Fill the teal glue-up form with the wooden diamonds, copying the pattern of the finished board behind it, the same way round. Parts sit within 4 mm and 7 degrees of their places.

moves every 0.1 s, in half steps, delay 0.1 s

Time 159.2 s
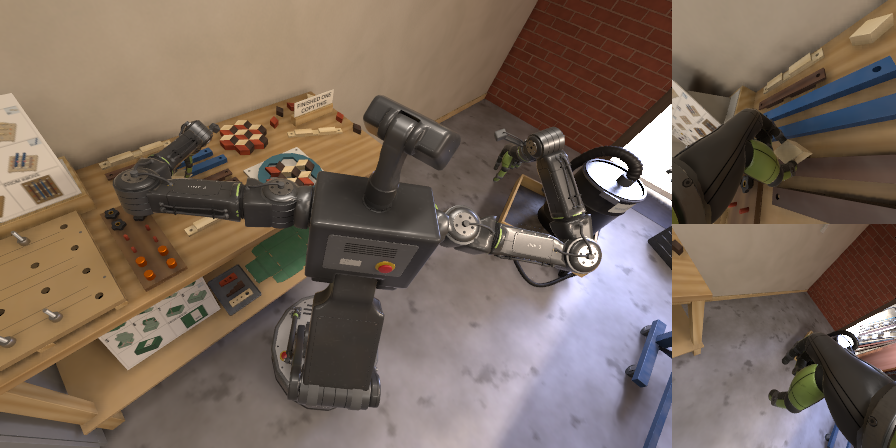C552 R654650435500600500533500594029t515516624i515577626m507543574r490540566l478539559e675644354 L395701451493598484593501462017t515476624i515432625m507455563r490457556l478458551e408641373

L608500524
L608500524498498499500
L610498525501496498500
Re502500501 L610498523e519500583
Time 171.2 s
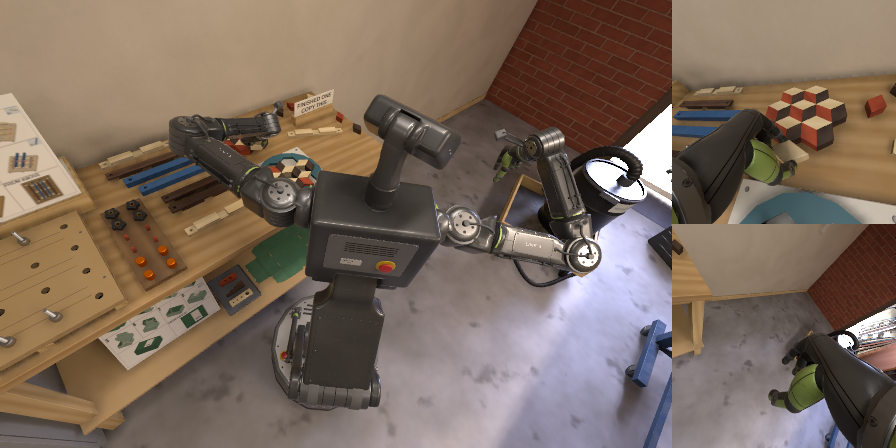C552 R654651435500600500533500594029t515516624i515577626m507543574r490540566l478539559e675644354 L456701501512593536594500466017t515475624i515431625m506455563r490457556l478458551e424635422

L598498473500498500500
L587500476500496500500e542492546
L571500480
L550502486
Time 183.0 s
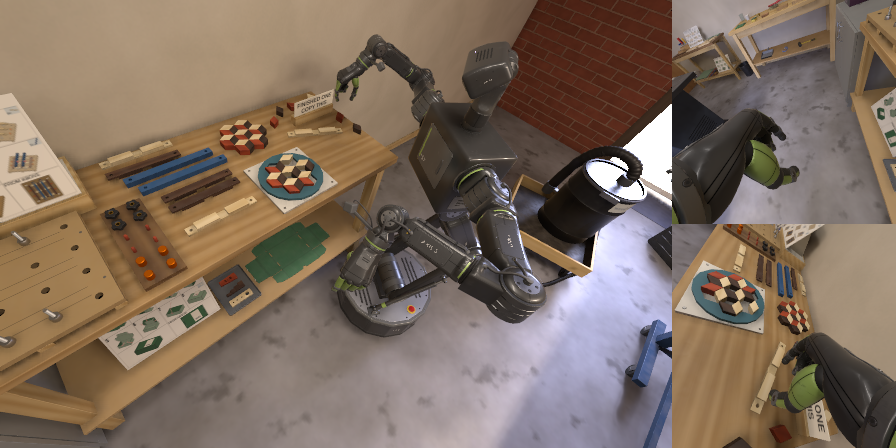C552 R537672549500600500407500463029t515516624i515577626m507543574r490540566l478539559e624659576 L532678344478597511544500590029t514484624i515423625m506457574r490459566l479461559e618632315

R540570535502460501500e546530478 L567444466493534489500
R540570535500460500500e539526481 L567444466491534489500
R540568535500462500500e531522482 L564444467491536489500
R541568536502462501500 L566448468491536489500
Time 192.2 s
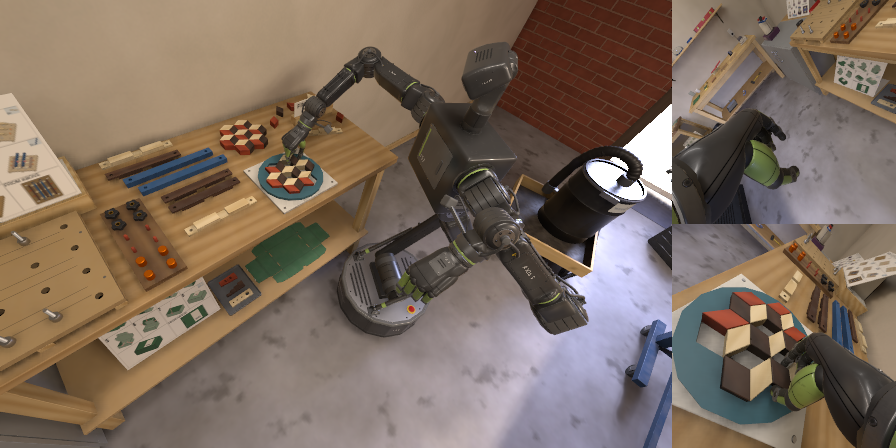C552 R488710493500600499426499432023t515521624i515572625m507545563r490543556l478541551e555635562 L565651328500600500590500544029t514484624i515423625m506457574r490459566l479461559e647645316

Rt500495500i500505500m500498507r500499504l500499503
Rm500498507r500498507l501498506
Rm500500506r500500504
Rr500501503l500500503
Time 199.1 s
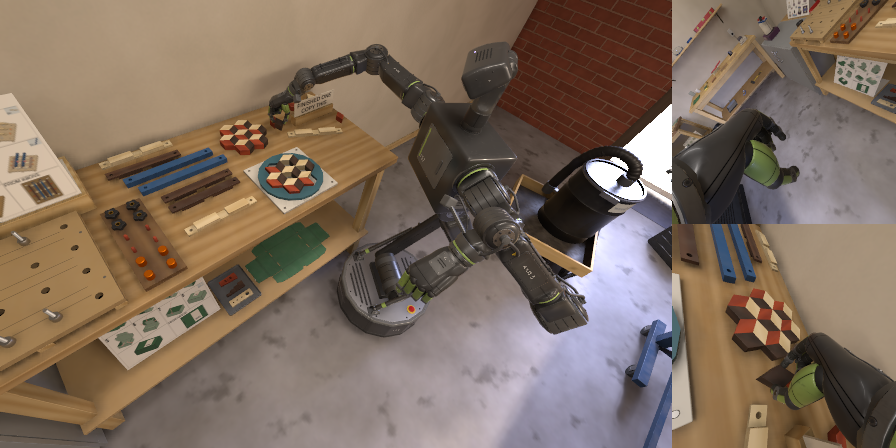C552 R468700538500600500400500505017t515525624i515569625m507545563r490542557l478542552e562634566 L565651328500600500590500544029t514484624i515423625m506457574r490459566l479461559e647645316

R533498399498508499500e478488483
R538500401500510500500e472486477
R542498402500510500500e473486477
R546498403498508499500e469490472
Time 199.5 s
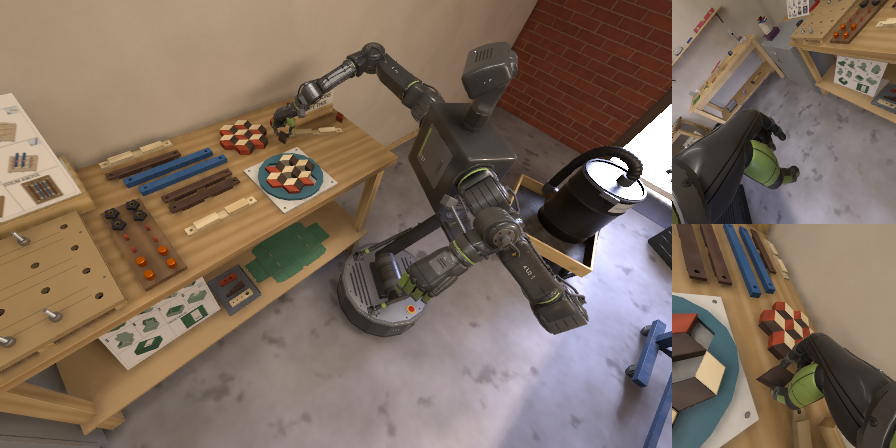C552 R477701514500600500401499513017t515525624i515569625m507545563r490543556l478542551e556631562 L565651328500600500590500544029t514484624i515423625m506457574r490459566l479461559e647645316

R550496404498508499500
R555498408500510500500
R558498411500510500500
R562500412499508498500e458488452
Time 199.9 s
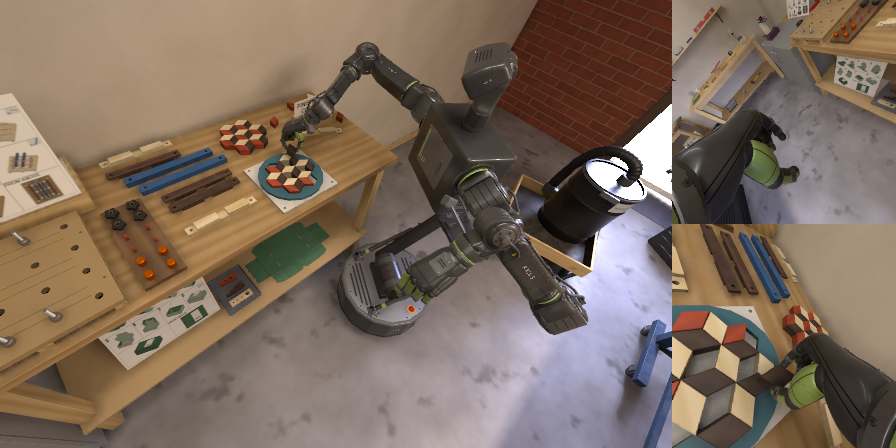C552 R488700494499600500402499519017t515525624i515569625m507545563r490543556l478542551e548630555 L565651328500600500590500544029t514484624i515423625m506457574r490459566l479461559e647645316

R565498415498508499500e458484445
R568500420500508500500
R563500431500510500500
R555498443501510498500
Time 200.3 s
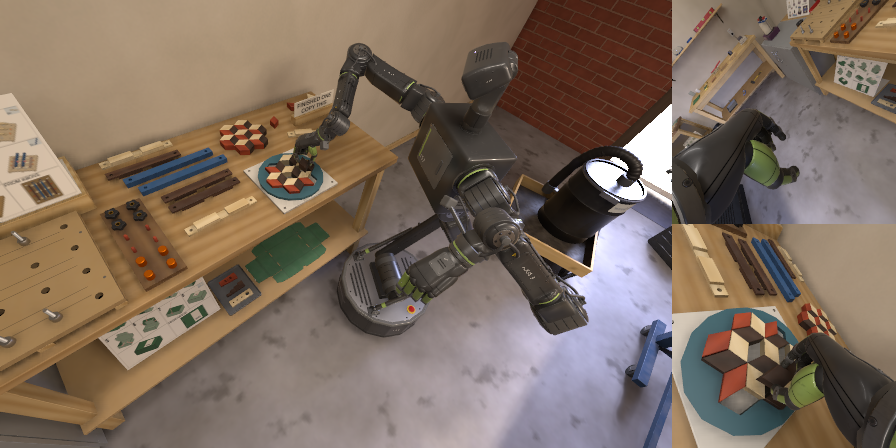C552 R502701476499600500403499526017t515525624i515569625m507545563r490543556l478542551e540628543 L565651327500600500590500544029t514484624i515423625m506456574r490459566l479461559e647645316

R539502460
R527506475498504499500
R514504490498504499500
R506500500
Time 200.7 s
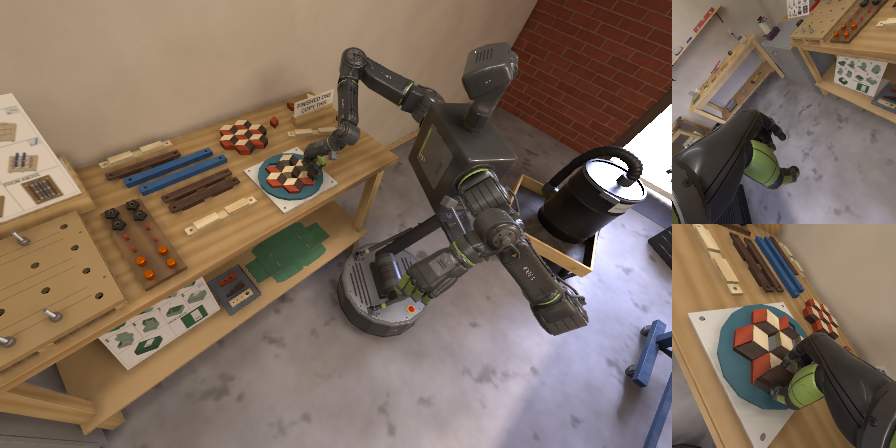C552 R508702470500600500404500529017t515525624i515569625m507545563r490543556l478542551e536628536 L565651327500600500590500544029t514484624i515423625m506457574r490459566l479461559e647645316

hold
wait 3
R501500504
hold
hold
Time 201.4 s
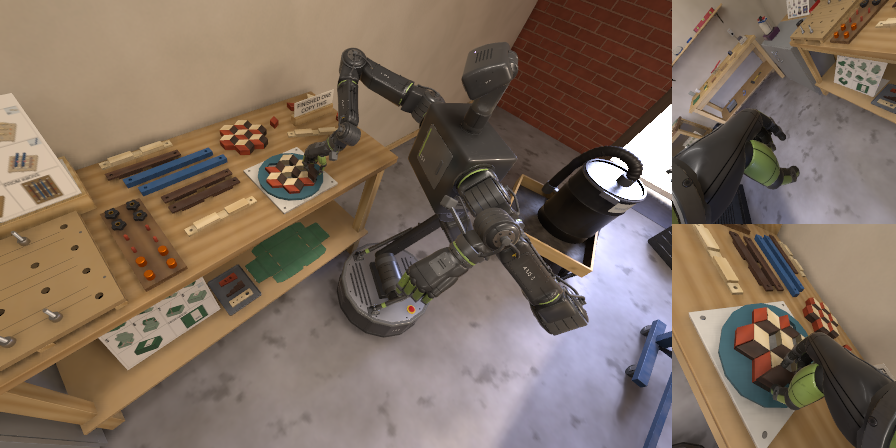C552 R509702470500600500404500530017t515525624i515569625m507545563r490543556l478542551e536629536 L565651327500600500590500544029t514484624i515423625m506456574r490459566l479461559e647645316

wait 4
R503500505502500499500
R504504507
R503508505501500498500e499496496
R501512502
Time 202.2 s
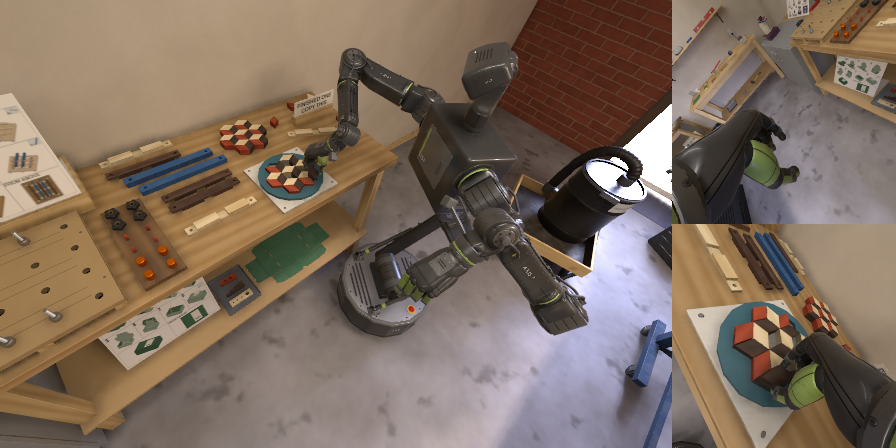C552 R509703471501600501404501530017t515525624i515569625m507545563r490543556l478542551e536628536 L565651327500600500590500544029t514484624i515423625m506457574r490459566l479461559e647645316

R499514502
R499514502
R499512502
R499510502
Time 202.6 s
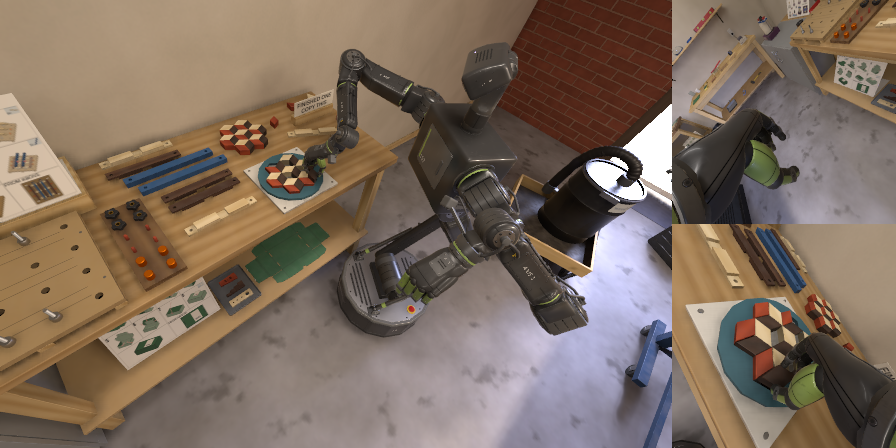C552 R508706471501600501405501530017t515525624i515569625m507545563r490543556l478542551e535630535 L565651327500600500590500544029t514484624i515423625m506456574r490459566l479461559e647645316

hold
hold
hold
Rt500506499i501494499
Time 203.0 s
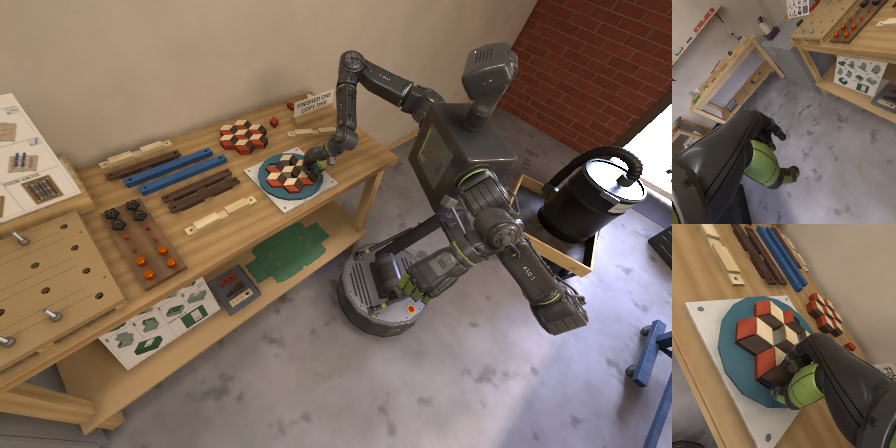C552 R508707471502600501405501530017t515525624i515569625m507545563r490543556l478542551e535630535 L565651327500600500590500544029t514484624i515423625m506457574r490459566l479461559e647645316

Rt500499500i500499500
Rt500498500i500502500
Rt500496500i500504500
Rt500496500i500504500
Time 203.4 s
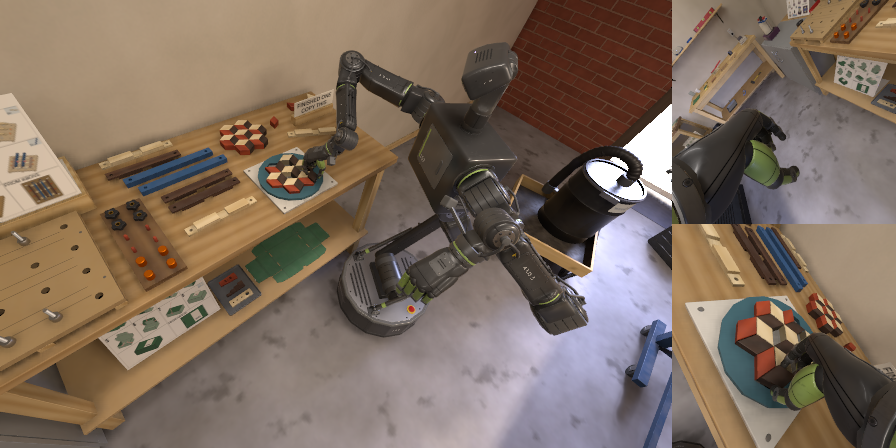C552 R508707471501600501405501530020t515522624i515570625m507545563r490543556l478542551e535630535 L565651327500600500590500544029t514484624i515423625m506457574r490459566l479461559e647645316

Ri500504500m500499504r500498502l500499501
Rm500499506r500498506l501498505
Rm500500506r500500505l500499504
Rm500500506r500500503
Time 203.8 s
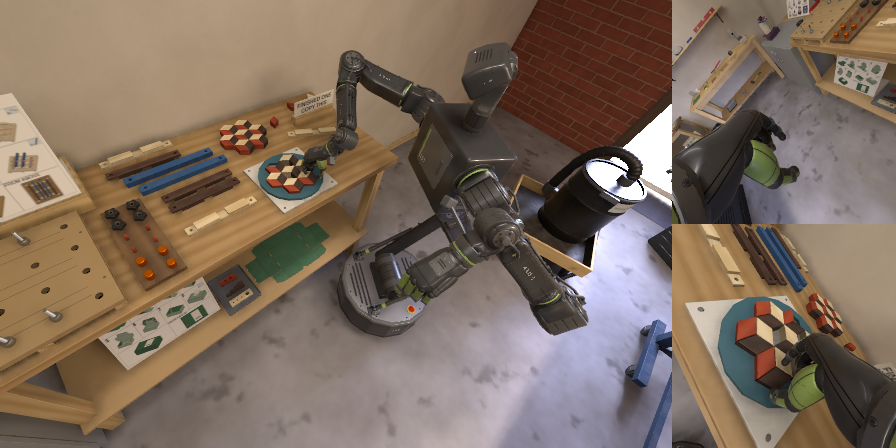C552 R508707471501600501405501530026t515519624i515575625m507544568r490540560l478540554e535630535 L565651327500600500590500544029t514484624i515423625m506457574r490459566l479461559e647645316

Rm500500505r500500502l500500502
Rm500500504r500500502
Rr500500502
Rr500500502l501500502
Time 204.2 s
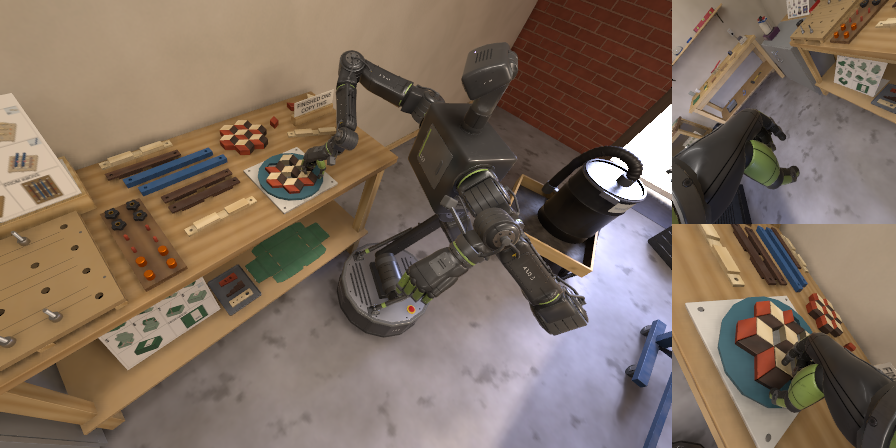C552 R508707471501600501405501530026t515519624i515575625m507544574r490541563l478540557e535630535 L565651327500600500590500544029t514484624i515423625m506457574r490459566l479461559e647645316

R501492502t500498500i500502500r500500502
R501478502r500500502
R502462507500502500500i500502500l500499501
R500448515500508500500r500499501
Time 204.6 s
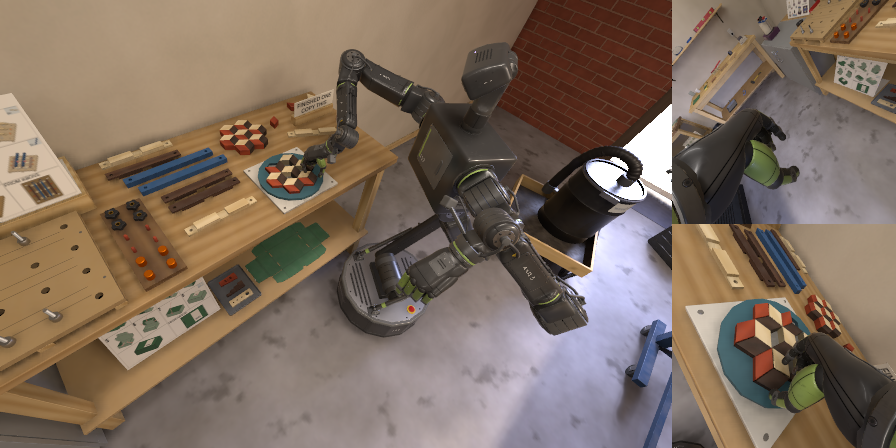C552 R508703471502600501405501530029t515517624i515577625m507544574r490541565l478540559e536628536 L565651327500600500590500544029t514484624i515423625m506457574r490459566l479461559e647645316

R492436533500514500500
R486426554500518500500l501500500e533464543
R479438577500522500500e540476554
R469470595500524500500e544498563
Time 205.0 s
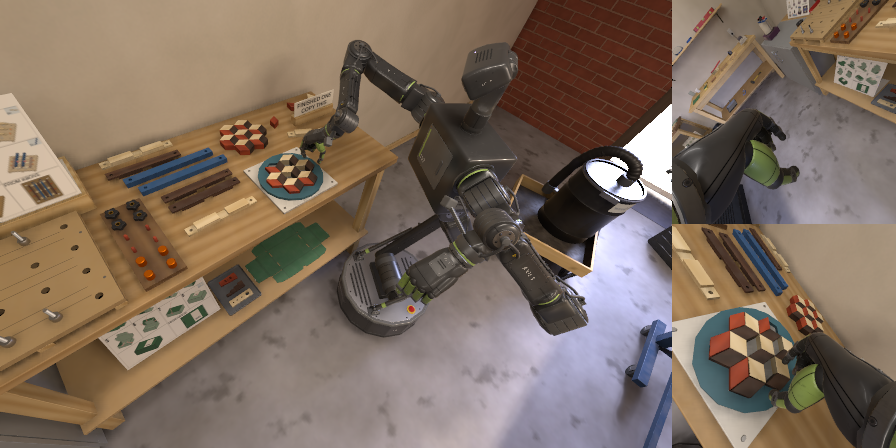C552 R505689481501600501409501542029t515517624i515577625m507544574r490540566l479539559e542622545 L565651327500600500590500544029t514484624i515423625m506457574r490459566l479461559e647645316

R460494603500524500500e544514563
R455500606499522502500e543514553
R454500603499522502500e539514545
R453498601500522500500e531514535
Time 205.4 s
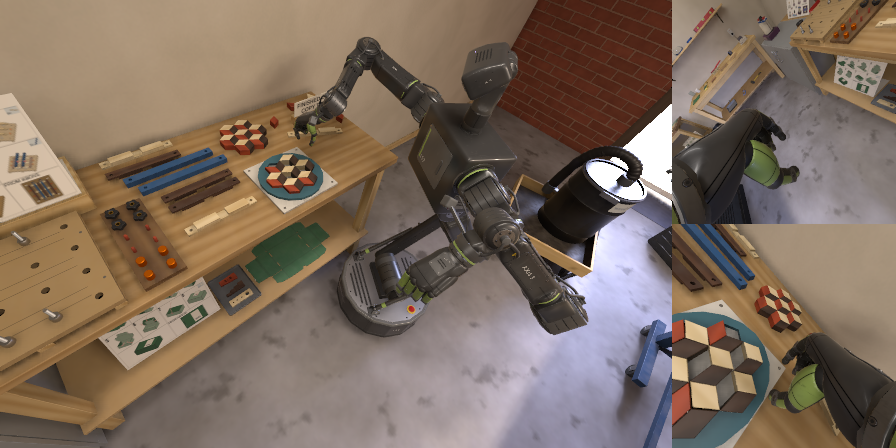C552 R497689501501600500417501555029t515517624i515577625m507544574r490540566l479539559e549625554 L565651328500600500590500544029t514484624i515423625m506456574r490459566l479461559e647645316

R451498600502522501500e525512527
R451498600502524501500e521510521
R451498600499524502500e514512515
R452498603499522502500e513506512
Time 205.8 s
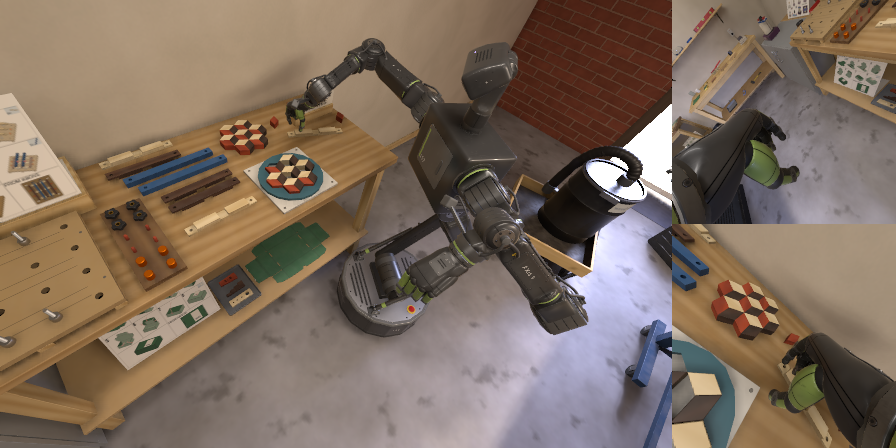C552 R485688522502600500427501569029t515517624i515577625m507544574r490540566l479539559e555627560 L565651328500600500590500544029t514484624i515423625m506457574r490459566l479461559e647645316

R453498601501522502500
R455498601501524502500
R459498602502524501500
R464498606502522501500
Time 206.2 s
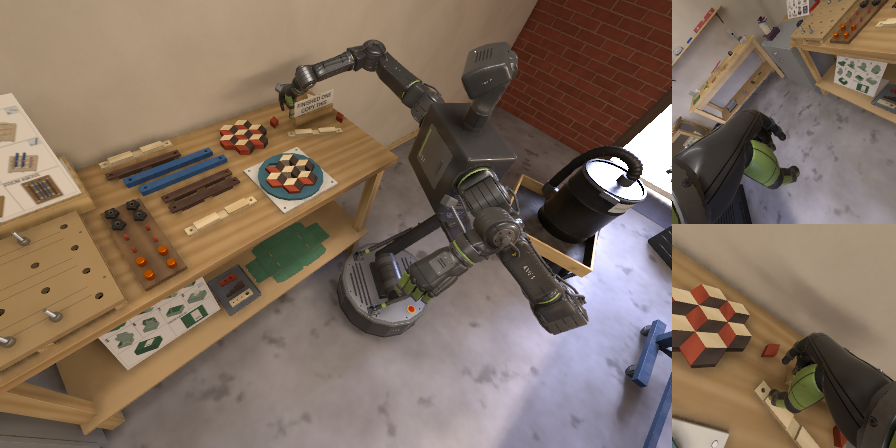C552 R475688544501600500440501580029t515517624i515577625m507544574r490540566l479539559e557629562 L565651328499600500590500544029t514484624i515423625m506457574r490459566l479461559e647645316

R468498605501522502500
R476498608501522502500e492502493
R486502607501522502500e492500493
R499512606501524502500
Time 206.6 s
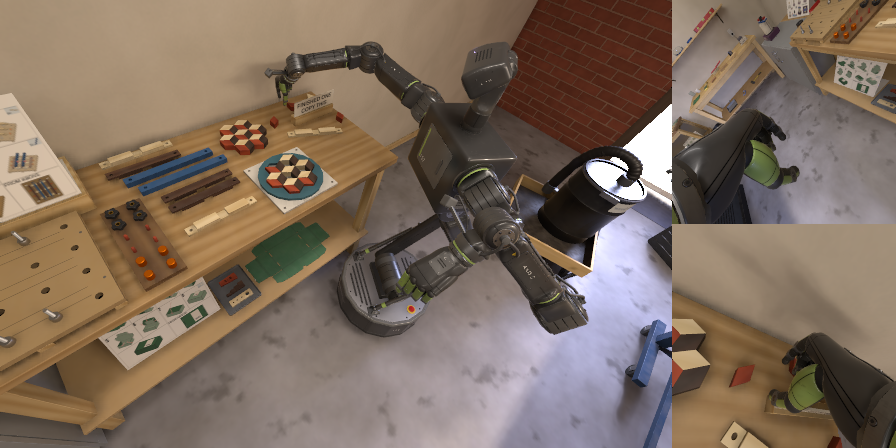C552 R467689570500600500456500590029t515517624i515577625m507544574r490540566l479539559e555630561 L565651328500600500590500544029t514484624i515423625m506457574r490459566l479461559e647645316

R512536598502524501500
R521560584500522500500
R530568572499522502500
R541554565501524502500
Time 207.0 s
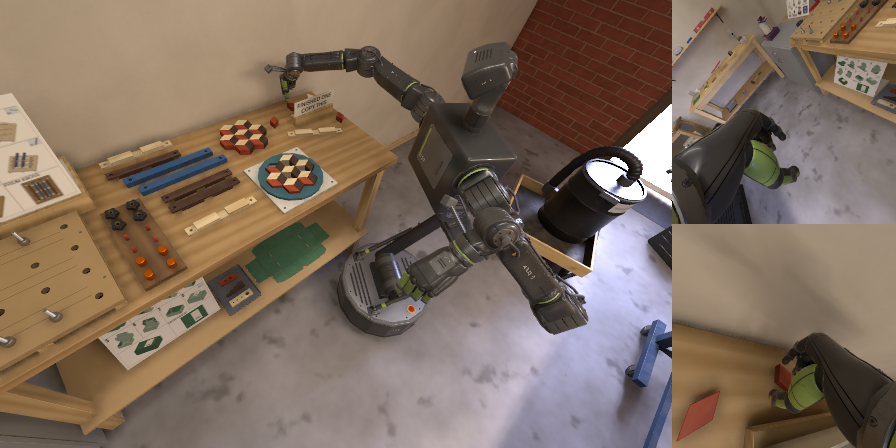C552 R471701589500600499473501596029t515517624i515577625m507544574r490540566l479539559e554636561 L565651328500600500590500544029t514484624i515423625m506457574r490459566l479461559e647645316

R543536553502522501500
R535522538502516501500
R521510519502510501500
R510502507
